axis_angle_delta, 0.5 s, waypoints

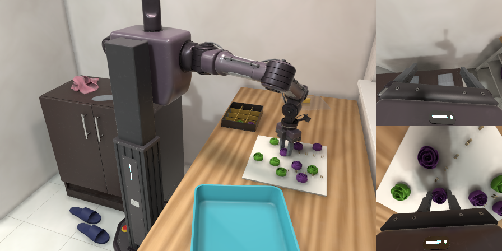R 266 -530 30, 1 0 -100, -57 -82 0, 37. L 571 344 234, 73 18 -66, 8 -98 -18, 110. Base. Camera -956 -776 809, 75 46 -48, 51 -86 -2

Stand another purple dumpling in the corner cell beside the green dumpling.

right position: 0.1 0.2 2.9; gripper: 3.5
left position: 0.0 0.0 0.0
base: 0.0 0.0 0.0
